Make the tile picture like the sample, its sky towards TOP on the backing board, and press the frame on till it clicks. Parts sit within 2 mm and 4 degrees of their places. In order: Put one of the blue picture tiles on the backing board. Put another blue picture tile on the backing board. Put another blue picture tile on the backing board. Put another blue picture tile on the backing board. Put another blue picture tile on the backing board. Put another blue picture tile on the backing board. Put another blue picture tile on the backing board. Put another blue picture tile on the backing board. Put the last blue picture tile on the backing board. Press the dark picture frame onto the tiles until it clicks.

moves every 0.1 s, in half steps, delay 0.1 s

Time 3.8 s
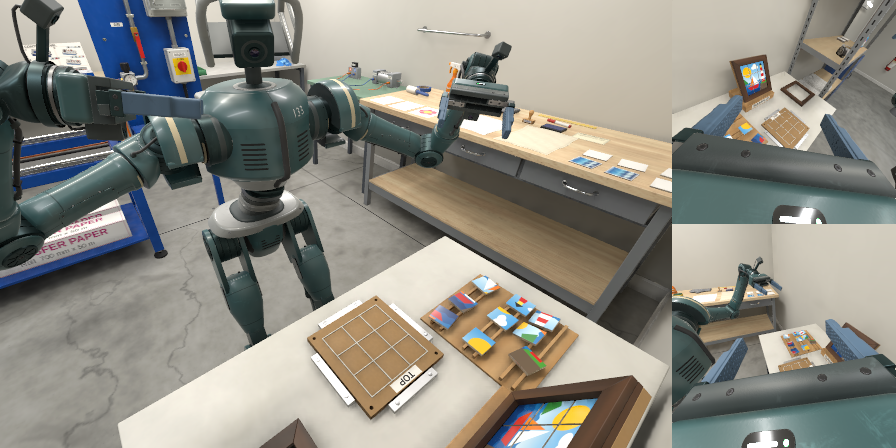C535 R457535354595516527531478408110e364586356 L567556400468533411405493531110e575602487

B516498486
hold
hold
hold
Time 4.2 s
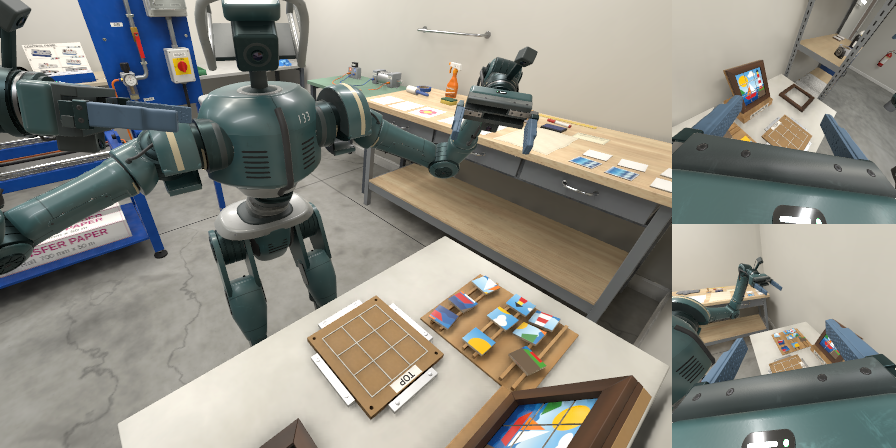C535 R456535346596516523526478406110e363586353 L568556387464533413407493536110e580602473

hold
L500500498
hold
hold
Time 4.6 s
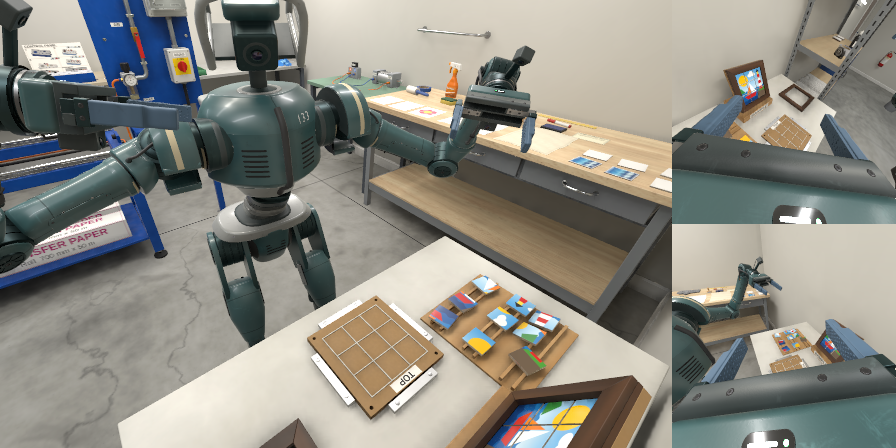C535 R456534347596516523526477406110e363586353 L568555388464533413407493535110e580602474

hold
E506503
E526515
E556533
E580547
E587551
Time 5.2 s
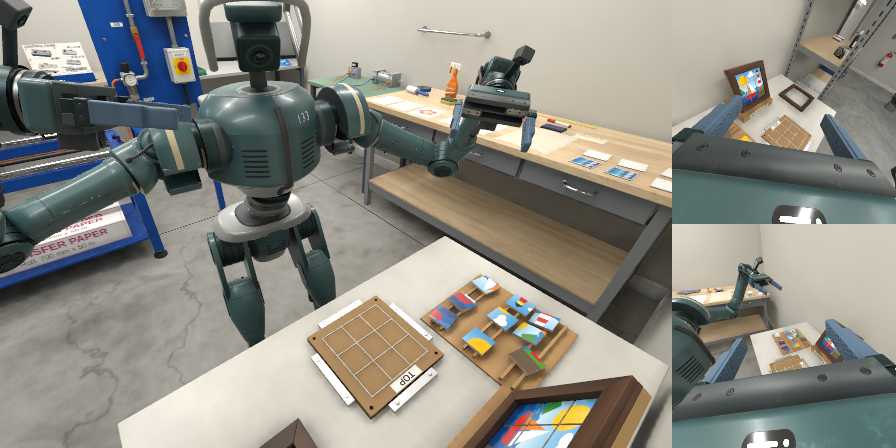C535 R456534347596516523526477406110e363586353 L568555388464533413407493535110e580602474

E570541
hold
hold
hold
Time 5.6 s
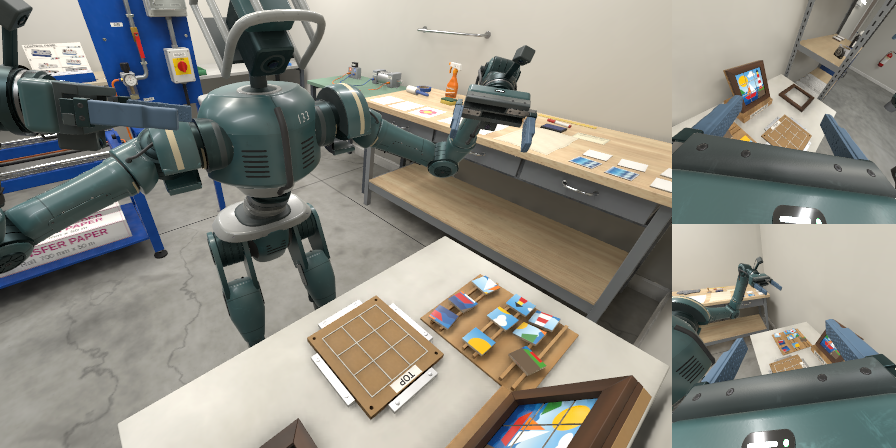C535 R456534347596516523526477406110e363586353 L568555388464533413407493535110e580602474

hold
hold
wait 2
L500504500501494498460
L501510498503486500460
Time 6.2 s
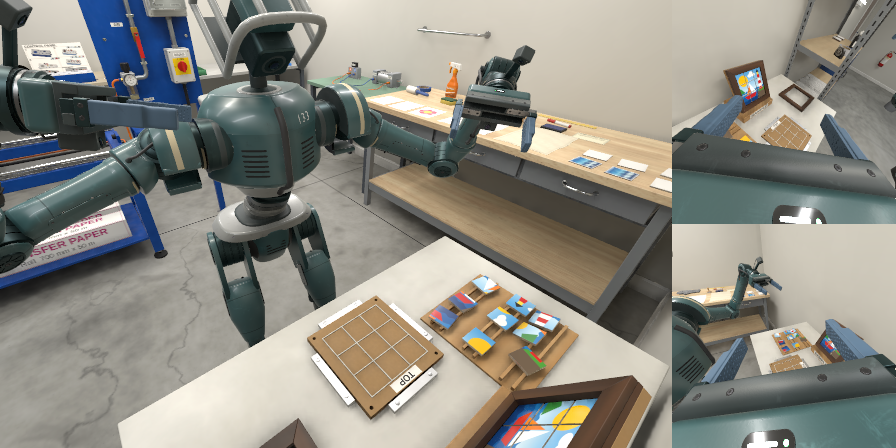C535 R456534347596516523526477406110e363586353 L568555388464533413407493535110e580602474

L504520498504474498460
L507530498508462496460
L508540496511448496464
L508548496513440497500e503484528
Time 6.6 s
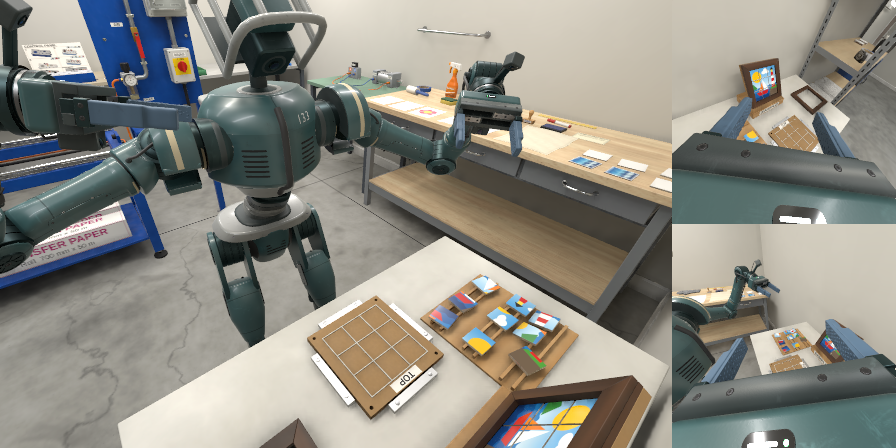C535 R456534347596516523526477406110e363586353 L569560387482537409402493517082e580602479

L508552496514436499500e508482506
L511552496514436501500e510482475
L513554497513434503500e508490445
L514554499513434506500e505496424
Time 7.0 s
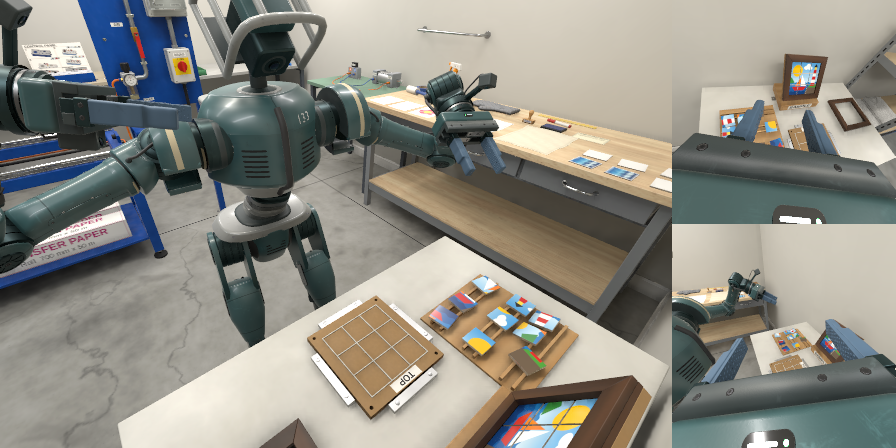C535 R456534347596516523526477406110e363586353 L571571386525547415405495469055e581598481

L513554497512434507500e506484423
L511556496511436509500e505472427
L508548499509446508500e504470441
L506540499508458506500e507452462
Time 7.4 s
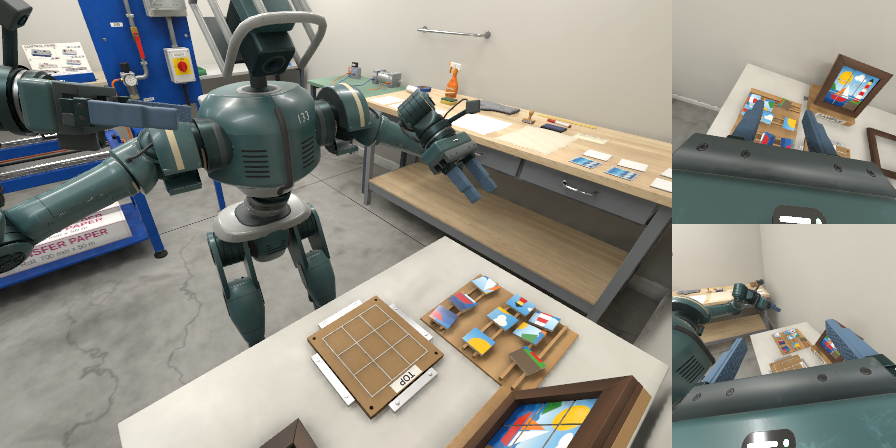C535 R456534347596516523526477406110e363586353 L573583386559556441431496428055e582595465

L506538499505462507500e514420480
L507542501507460508500e514402483
L507546501507458511500e504404473
Re500498500 L507550501505454509500e493414461
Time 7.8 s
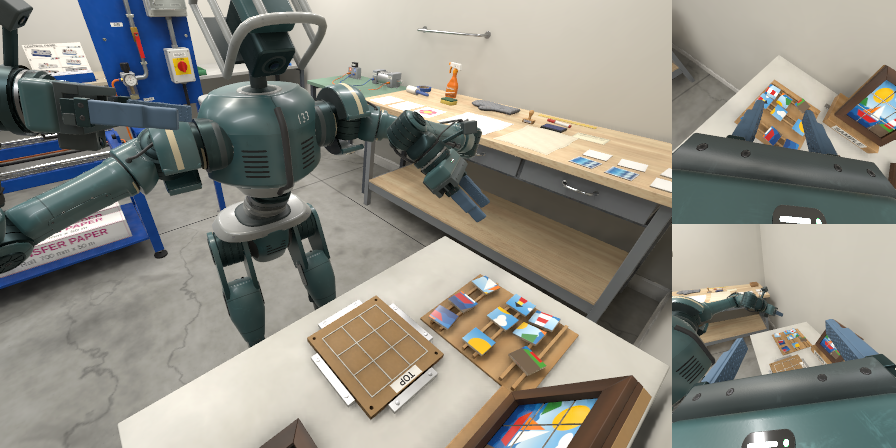C535 R456534347596516523526477406110e363586353 L575592386571561465458497409055e584579458

L510558500504448511500e487436453
L510568500504440514500e480458442
L510578500503436515500e477478440
L509586502500434516500e477492446
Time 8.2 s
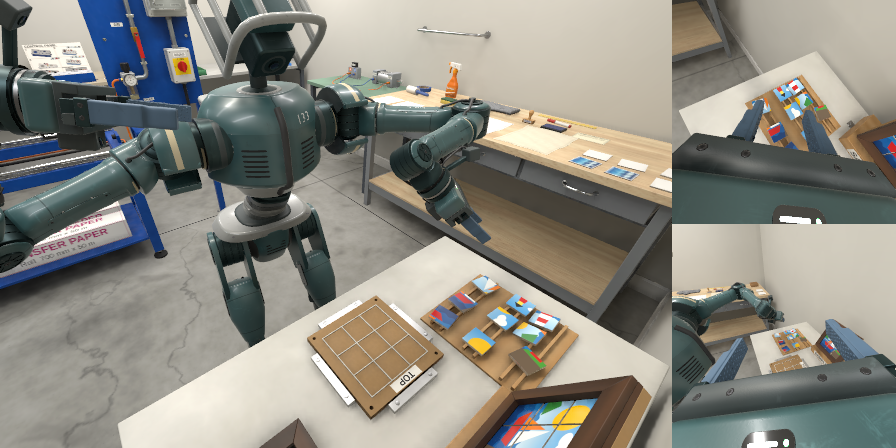C535 R456534347596516523526477406110e363586353 L577604386573568496497498400055e581565447

L507596501499438514500e476502447
L507606501497444513500e478510454
L506600499497460510500e480512461
L504586498498478506500e487524474
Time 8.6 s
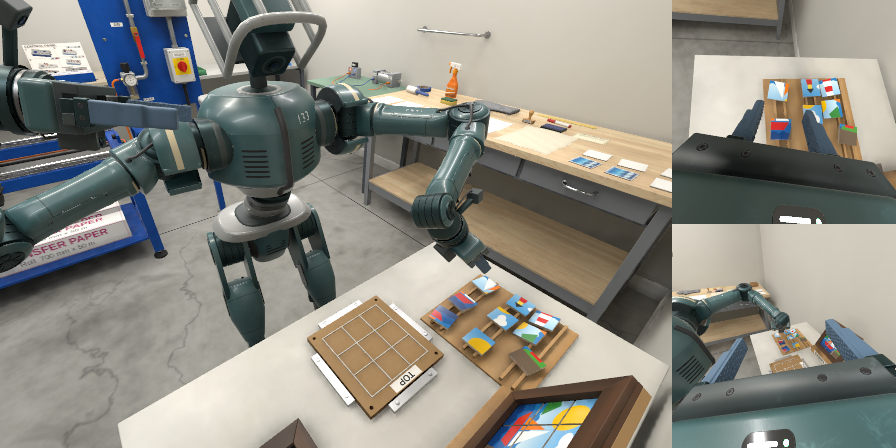C535 R456534347596516523526477406110e363586353 L579625386560575528543500410055e576565436

L503564500e494526488
L502540501e500522497
L500518500e500514497
Le500504500
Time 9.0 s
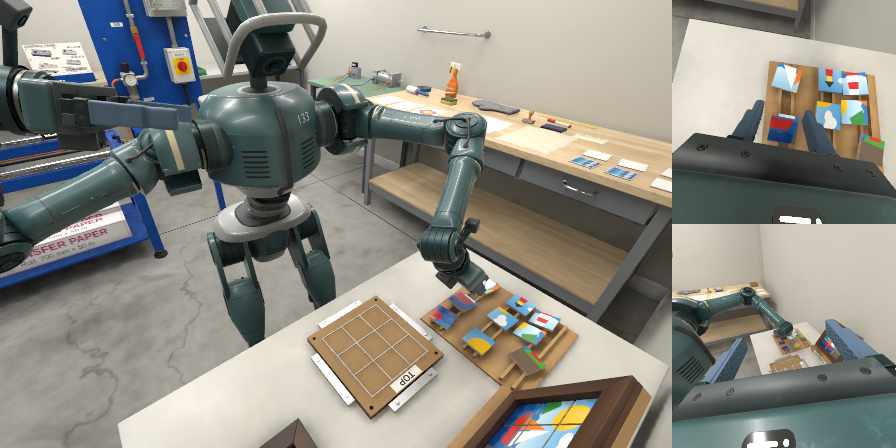C535 R456534346596516523526477406110e363586353 L579640386555576534552501414055e574570432

hold
hold
L500500500
hold
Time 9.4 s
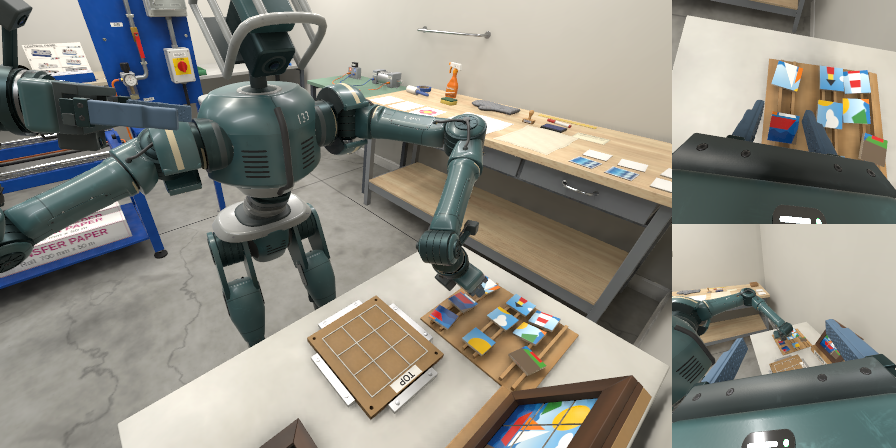C535 R456534347596516523526477406110e363586353 L579641386555577533551500414055e574570432

hold
L498504493496498502500
L493510487495496503500
L491524482
L493534484
L496530492
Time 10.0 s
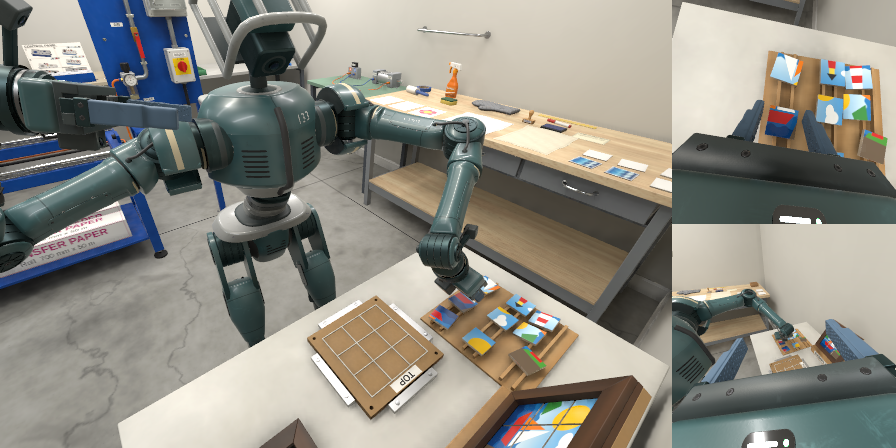C535 R456534347596516523526477406110e363586353 L578643383553578532553499415055e573572430

L500520497
L500514500
L500510500
hold
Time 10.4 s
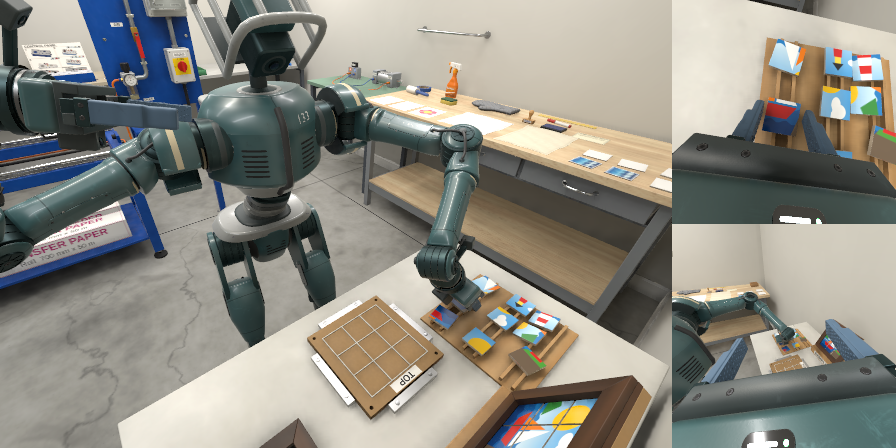C535 R456534347596516523526477406110e363586353 L578649382553578532553499415055e572575428

hold
L500500500499500502491
hold
hold
